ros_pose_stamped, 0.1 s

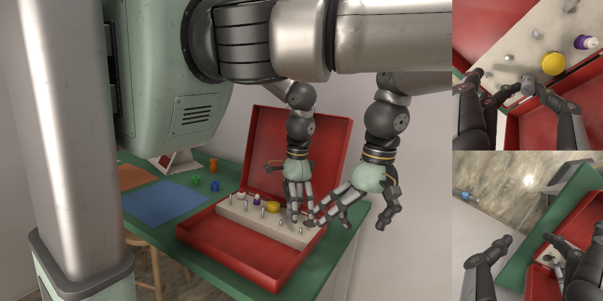R 355 -338 146, 0 0 -100, -68 73 0, 51, tips 0 -35 145, 23 103 129, 0 34 147, -23 103 129. L 427 -119 79, 0 0 -100, 59 81 0, 20, tips 0 20 145, 23 -79 144, 0 -17 147, -23 -79 144. Base. Camera -245 -485 481, 69 65 -31, 69 -72 2
right_pose: {position: {x: 0.3550, y: -0.3377, z: 0.1456}, orientation: {x: -0.364, y: 0.931, z: 0.001, w: 0.001}}
right_gripper: {position: 0.0515}
right_thumb: {thumb_x: 0.0000, thumb_y: -0.0354, thumb_z: 0.1447}
right_index: {index_x: 0.0230, index_y: 0.1027, index_z: 0.1288}
right_middle: {middle_x: 0.0000, middle_y: 0.0338, middle_z: 0.1466}
right_ring: {ring_x: -0.0230, ring_y: 0.1027, ring_z: 0.1287}
left_pose: {position: {x: 0.4273, y: -0.1190, z: 0.0793}, orientation: {x: -0.312, y: -0.950, z: 0.000, w: 0.001}}
left_gripper: {position: 0.0197}
left_thumb: {thumb_x: 0.0000, thumb_y: 0.0202, thumb_z: 0.1446}
left_index: {index_x: 0.0230, index_y: -0.0788, index_z: 0.1445}
left_middle: {middle_x: 0.0000, middle_y: -0.0172, middle_z: 0.1467}
left_ring: {ring_x: -0.0230, ring_y: -0.0788, ring_z: 0.1445}
base: {forward: 0.0000, left: 0.0000, turn_left: 0.000}

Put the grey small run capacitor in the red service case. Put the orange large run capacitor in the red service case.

right_pose: {position: {x: 0.3549, y: -0.3379, z: 0.1456}, orientation: {x: -0.364, y: 0.931, z: 0.001, w: 0.001}}
right_gripper: {position: 0.0520}
right_thumb: {thumb_x: 0.0000, thumb_y: -0.0356, thumb_z: 0.1448}
right_index: {index_x: 0.0230, index_y: 0.1023, index_z: 0.1290}
right_middle: {middle_x: 0.0000, middle_y: 0.0344, middle_z: 0.1467}
right_ring: {ring_x: -0.0230, ring_y: 0.1024, ring_z: 0.1290}
left_pose: {position: {x: 0.4264, y: -0.1187, z: 0.0718}, orientation: {x: -0.312, y: -0.950, z: 0.000, w: 0.001}}
left_gripper: {position: 0.0051}
left_thumb: {thumb_x: 0.0000, thumb_y: 0.0109, thumb_z: 0.1418}
left_index: {index_x: 0.0230, index_y: -0.0784, index_z: 0.1446}
left_middle: {middle_x: 0.0000, middle_y: -0.0049, middle_z: 0.1425}
left_ring: {ring_x: -0.0230, ring_y: -0.0784, ring_z: 0.1446}
base: {forward: 0.0000, left: -0.0002, turn_left: 0.000}
